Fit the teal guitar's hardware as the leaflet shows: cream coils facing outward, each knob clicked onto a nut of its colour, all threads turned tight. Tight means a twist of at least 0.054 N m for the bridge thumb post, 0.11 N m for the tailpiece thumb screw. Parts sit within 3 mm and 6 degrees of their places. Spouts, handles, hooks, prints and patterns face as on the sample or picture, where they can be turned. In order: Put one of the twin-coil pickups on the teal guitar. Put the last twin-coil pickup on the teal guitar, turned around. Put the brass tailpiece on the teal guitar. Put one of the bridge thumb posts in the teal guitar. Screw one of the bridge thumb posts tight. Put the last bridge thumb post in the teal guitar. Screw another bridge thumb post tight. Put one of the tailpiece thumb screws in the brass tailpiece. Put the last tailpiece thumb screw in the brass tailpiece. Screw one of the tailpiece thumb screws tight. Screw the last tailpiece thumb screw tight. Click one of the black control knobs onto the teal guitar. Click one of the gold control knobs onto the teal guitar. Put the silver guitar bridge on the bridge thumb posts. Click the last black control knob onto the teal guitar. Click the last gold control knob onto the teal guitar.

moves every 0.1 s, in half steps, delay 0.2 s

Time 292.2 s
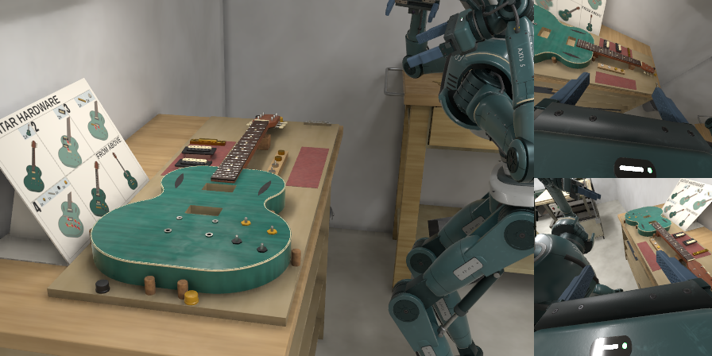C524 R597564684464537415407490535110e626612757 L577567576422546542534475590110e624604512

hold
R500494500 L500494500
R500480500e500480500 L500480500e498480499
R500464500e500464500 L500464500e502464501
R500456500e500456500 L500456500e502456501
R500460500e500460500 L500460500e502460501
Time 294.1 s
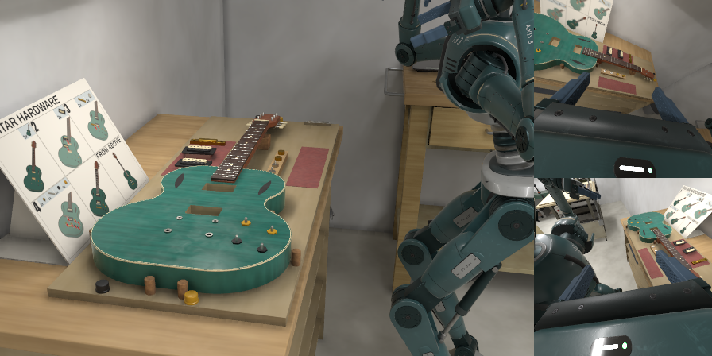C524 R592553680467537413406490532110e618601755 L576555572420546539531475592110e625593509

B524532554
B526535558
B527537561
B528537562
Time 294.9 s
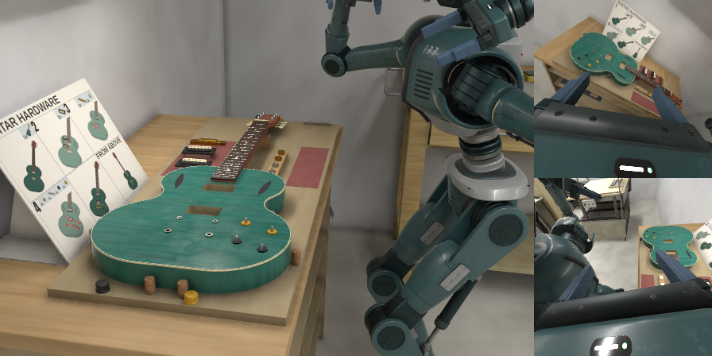C524 R552553636497537407400490499110e553601715 L572555528412546511499475597110e640593485

B520526546
B517522538
B513517529
B509511519
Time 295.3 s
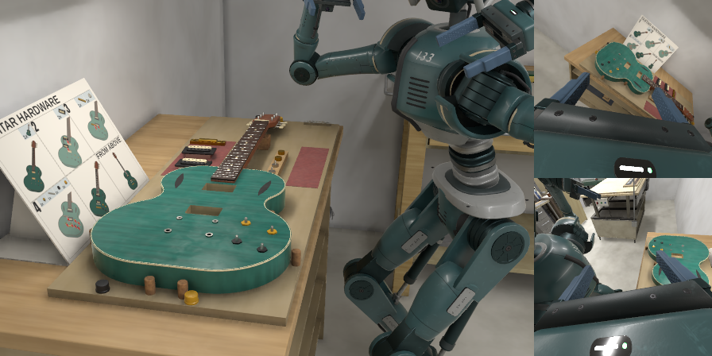C524 R539553610512537408402490483110e527601688 L576555507411546497484475595110e650593476

B505505510
hold
hold
hold
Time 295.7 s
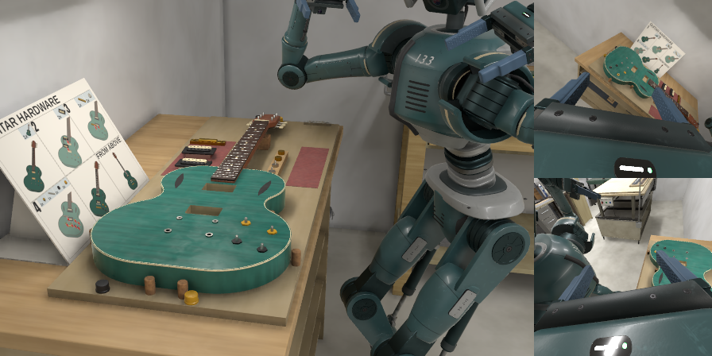C524 R535553599518537409403490477110e518601677 L579555499411546491477475594110e654593472

hold
hold
hold
R493508501500490500500
R486516502500480500500
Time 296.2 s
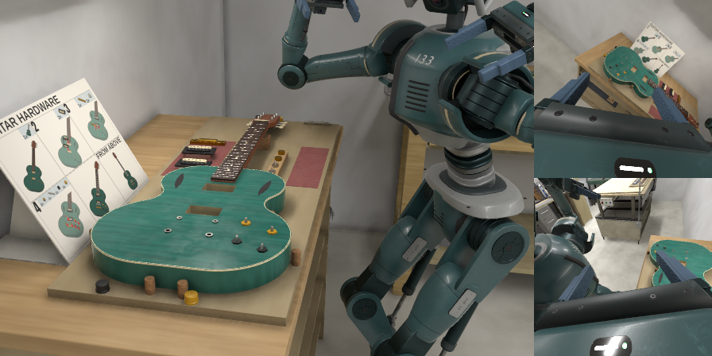C524 R535553600518537409403490477110e518601677 L579555499411546491478475594110e654593472

R478524505501472498500
R472528507501466498500
R470532508500464500500
R466536506502466501500
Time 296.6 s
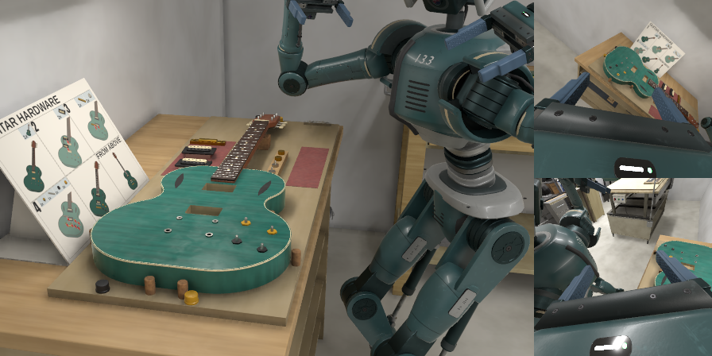C524 R531557600533537413408491461110e518606674 L579555499411546491477475594110e654593472

R462538506504466502500e498506490
R458542509504466500500e501494512
R450548512504468500500e501484521
R439556511504470502500e497472521
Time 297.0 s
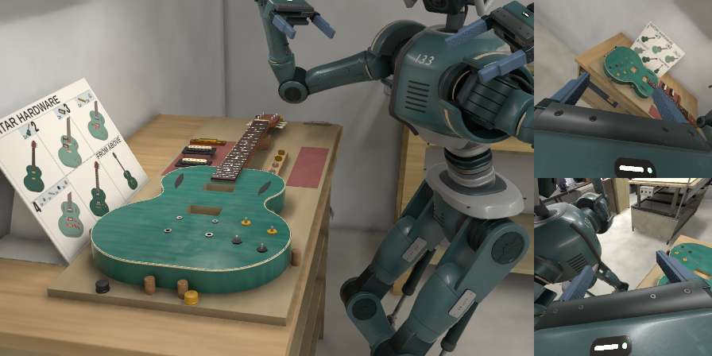C524 R525564602553538424420491440110e517610669 L579555499411546491478475594110e654593472

R430564511505474503500e494466517
R423570512505480503500e491462509
R420574511506490505500e493460510
R419574508506500505500e495460511
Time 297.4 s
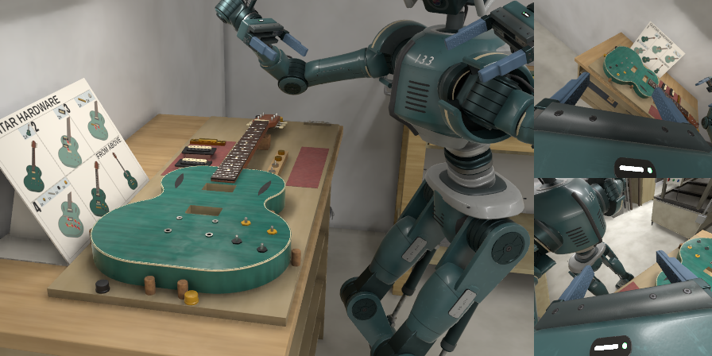C524 R510578604570540441438494422110e517604673 L579555499411546491477475594110e654593472

R417576507508512506500e498466513
R416576504507522508500e498470513
R421570502507528508500e501480512
R428564501508534506500
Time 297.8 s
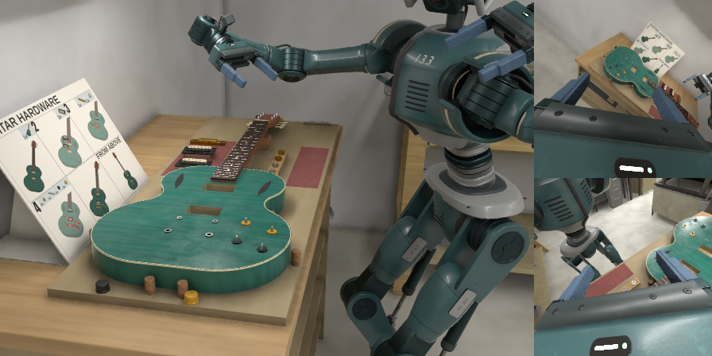C524 R492595606568545442436496423110e515596674 L579555499411546491477475594110e654593472

R436558500509534504500
R442554501509534504500
R447548499507536503500
R451546501505536503500
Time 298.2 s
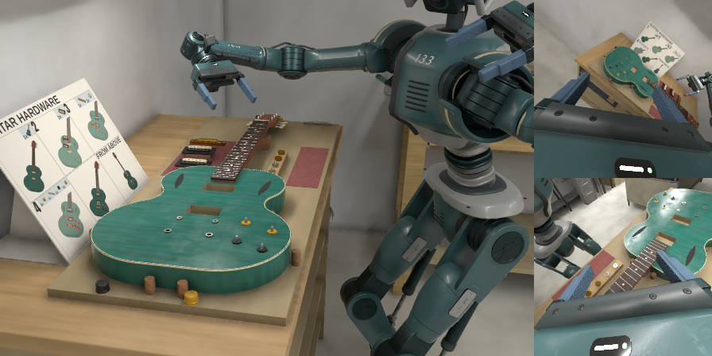C524 R479608607553551432422498437110e516595676 L579555499411546491478475594110e654593472

R454544503505536503500
R457540502506536501500
R458540500506536501500
R460540501506536501500
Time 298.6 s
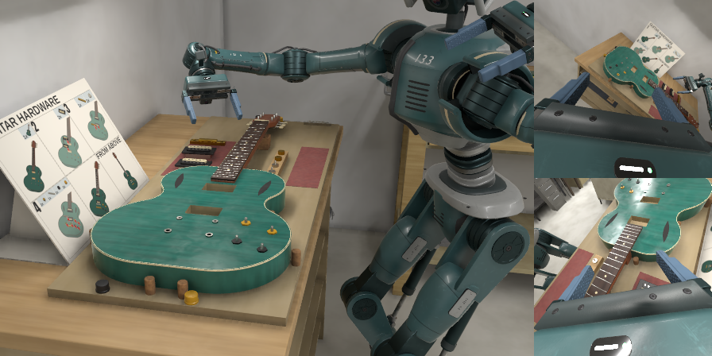C524 R467619607530556423407499463110e518598679 L579555499411546491478475594110e654593472

R462540502506536501500
R463540504504536500500
R463542504505536498500
R465544503505534498500
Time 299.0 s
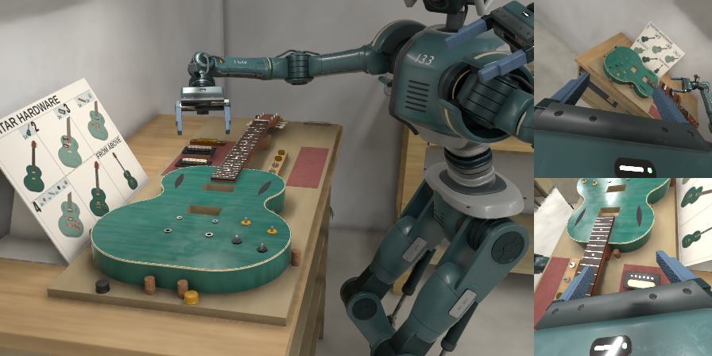C524 R459627607511560420401499487110e521601683 L579555499411546491478475594110e654593472

R471544504504530500500
R479542503504524500500
R486532502503516499500
R493520501
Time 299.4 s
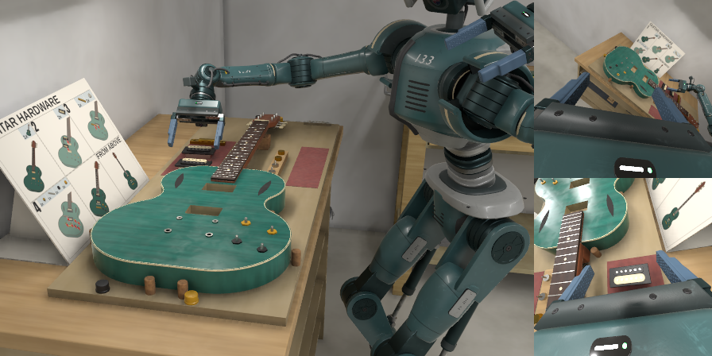C524 R451638608489563423401500514110e523604686 L579555499411546491478475594110e654593472

R498510499500502500500
hold
R500500500
hold
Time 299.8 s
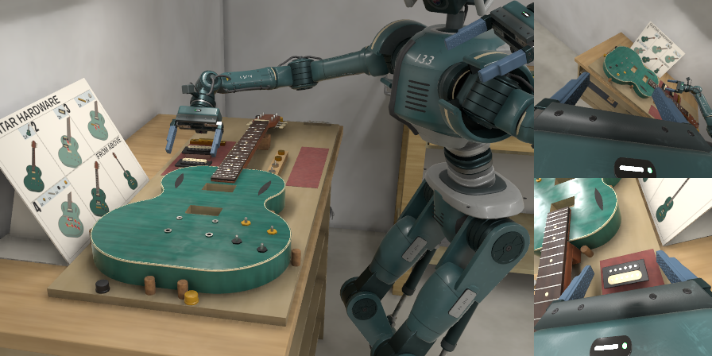C524 R450642608485564424402501519110e524606686 L579555499411546491477475594110e654593472

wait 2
R505510503501498498500
R509522504503498499500
R507528503
R504524502500498500500
R501518503
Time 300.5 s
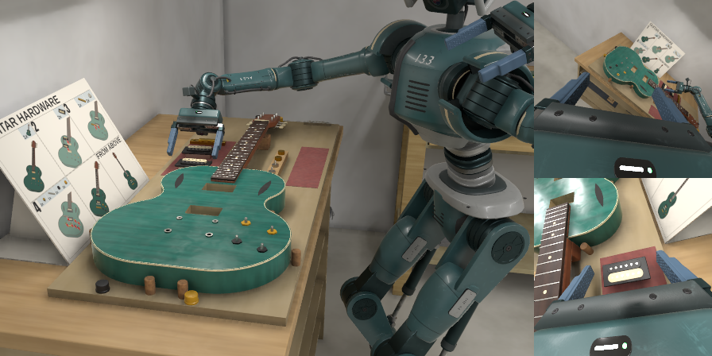C524 R451644609487564425402501518110e524606686 L579555499411546491478475594110e654593472

R500510500
hold
hold
R500500500500500500460
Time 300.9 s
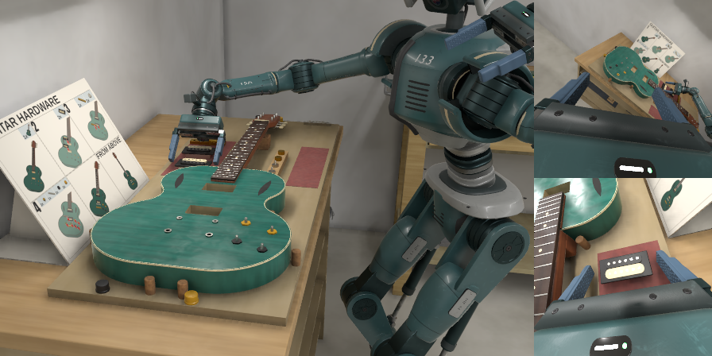C524 R451648609487564425402501518110e524608686 L579555499411546491477475594110e654593472

R500500500500500500460
R500500500500500500460
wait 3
R500500500500500500460
R500500500500500500460
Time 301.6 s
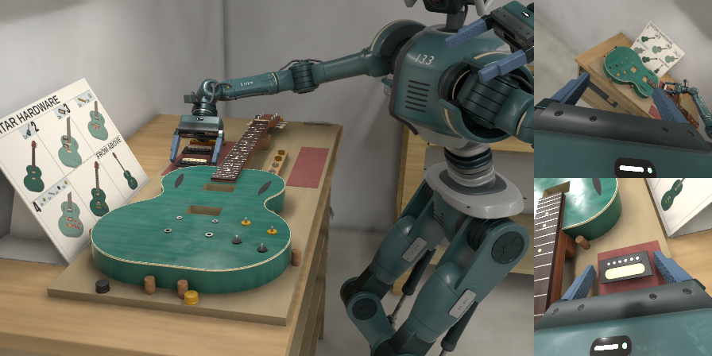C524 R451648609487564425402501518098e524608686 L579555499411546491477475594110e654593472

R500500500500500500490
R500500500500500500490
R500500500500500500490
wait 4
R500484500
R502466496
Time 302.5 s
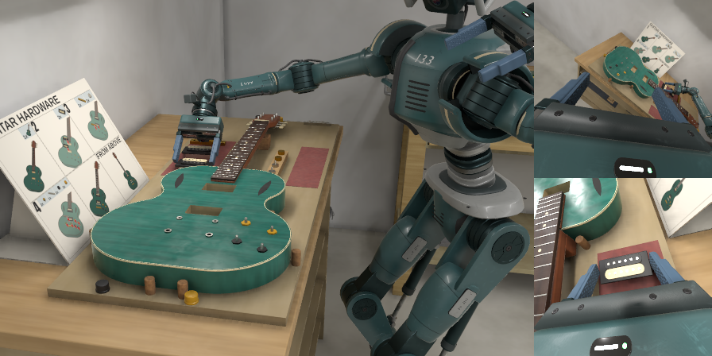C524 R451648609487564425402501518088e525608686 L579555499411546491477475594110e654593472

R506444483
R513430468
R520432448
R527444429
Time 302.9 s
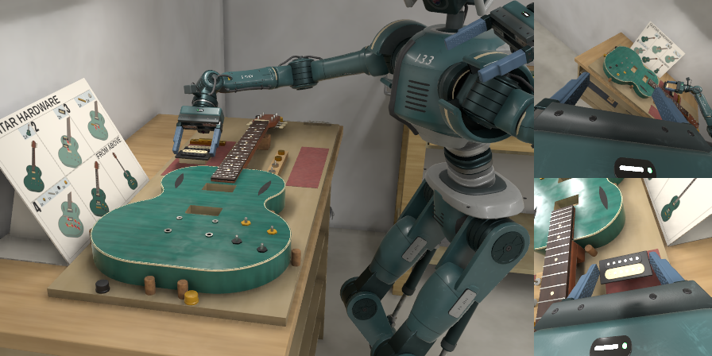C524 R452640606487564425402501518088e524606686 L579555499411546491477475594110e654593472

R531458415
R534470410
R536482406
R536492406
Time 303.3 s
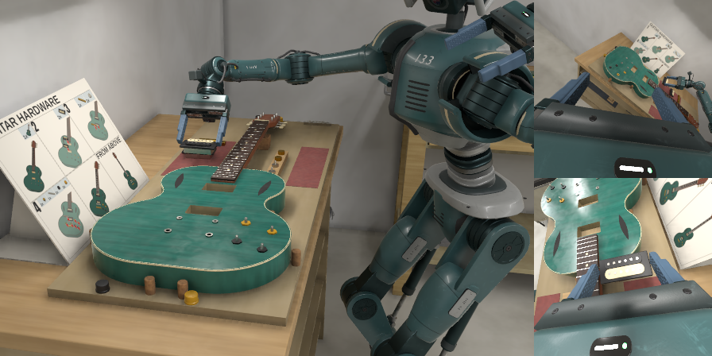C524 R458628590487565425402501518088e521601683 L579555499411546491477475594110e654593472

R534498405
R534506405
R533514412
R529518421
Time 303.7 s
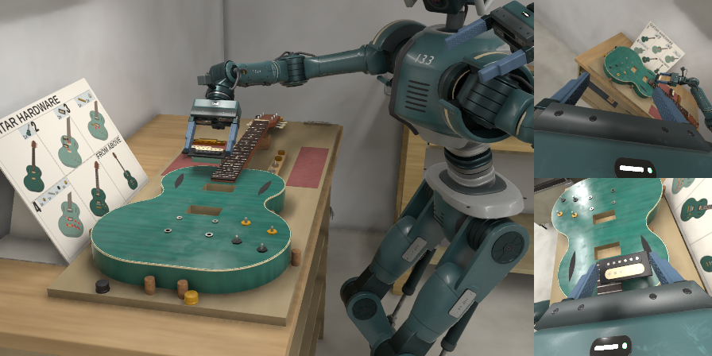C524 R466627569487564425402501517088e516600674 L579555499411546491477475594110e654593472

R521522441
R514522460
R508518479
R503512493
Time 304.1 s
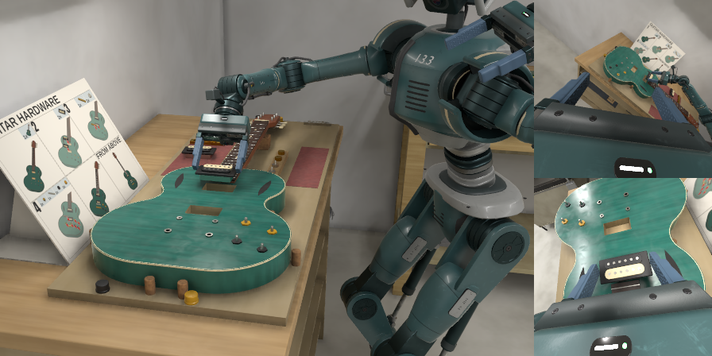C524 R472631554487564425402501517088e513602663 L579555499411546491477475594110e654593472

R501506498
R500502500
hold
hold
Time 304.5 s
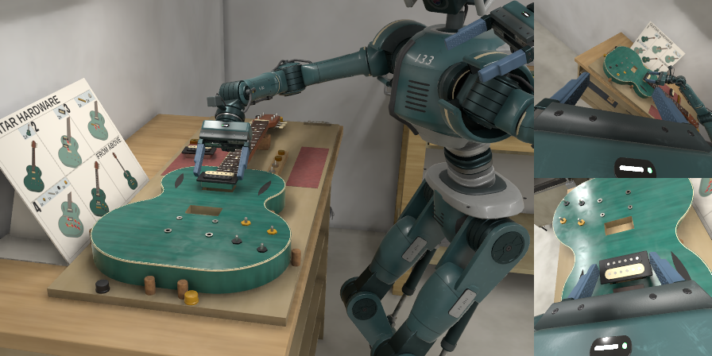C524 R472634552487564424402501517088e513603661 L579555499411546491478475594110e654593472

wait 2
R502504501
R501510503
R501512503
R500512500
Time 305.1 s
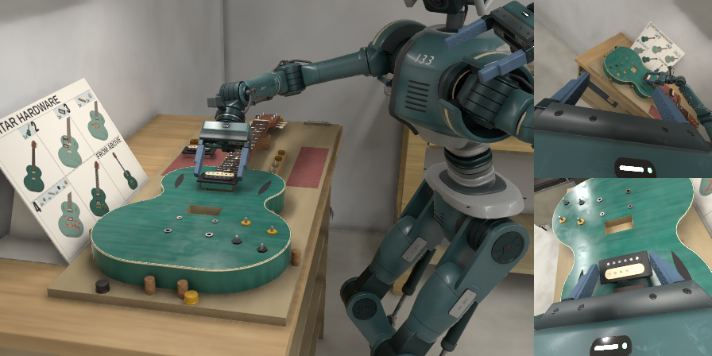C524 R473634552487564424402501517088e513603661 L579555499411546491477475594110e654593472

R500514500
R500516500
R500512500
R500508500
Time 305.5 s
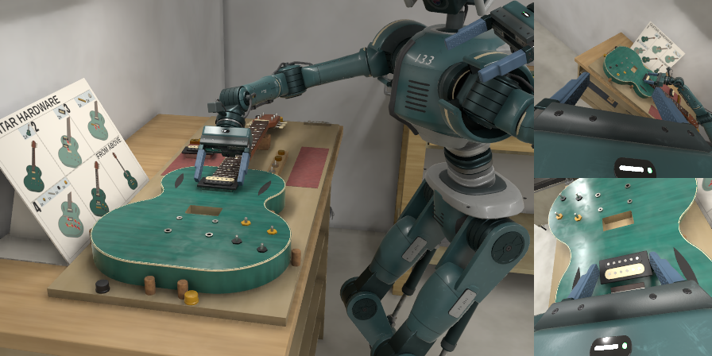C524 R473637552487564424402501517088e514605661 L579555499411546491477475594110e654593472

hold
hold
R500502500500502500510
R500502500500502500508
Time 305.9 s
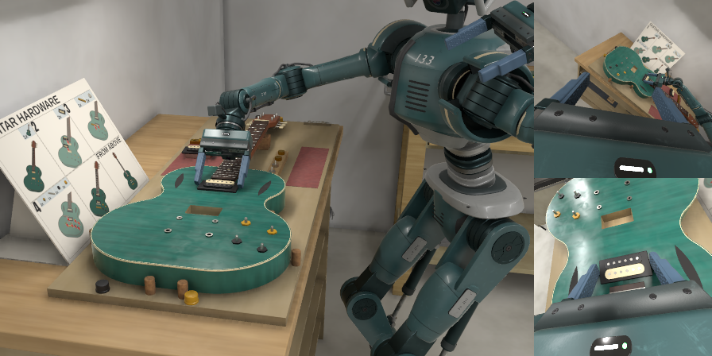C524 R473639552487564424402501517088e514606661 L579555499411546491477475594110e654593472

hold
hold
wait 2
R500484500
R500466504
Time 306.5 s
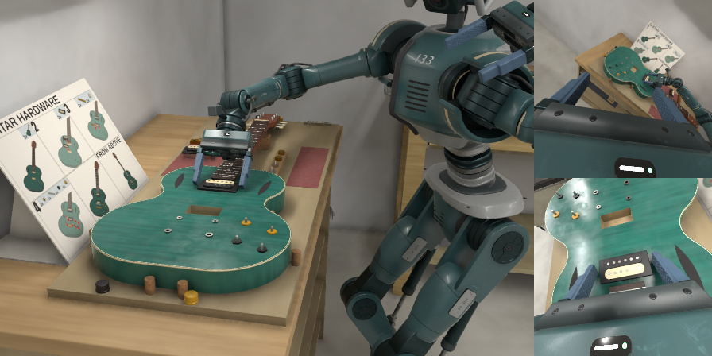C524 R473639552487564424402501518096e514606661 L579555499411546491477475594110e654593472

R498450519499506502500
R495444539500512500500
R487442565500520500500
R483446583497528501500
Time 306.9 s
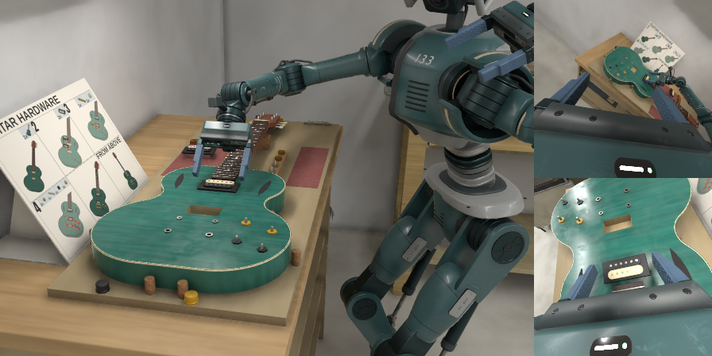C524 R472633554485564425402501520096e514603663 L579555499411546491477475594110e654593472

R482452593497530501500
R482456598498530499500
R481460600498532499500
R481464600499532502500
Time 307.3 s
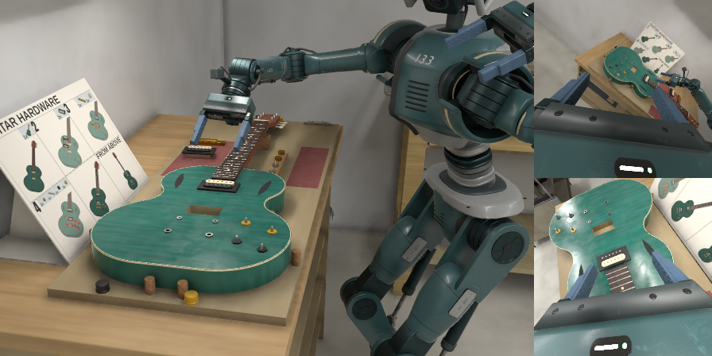C524 R469621571470563428408500538096e517597678 L579555499411546491478475594110e654593472

R481468601499532502500
R480470603499534502500
R481476601499532502500
R484482594499530502500
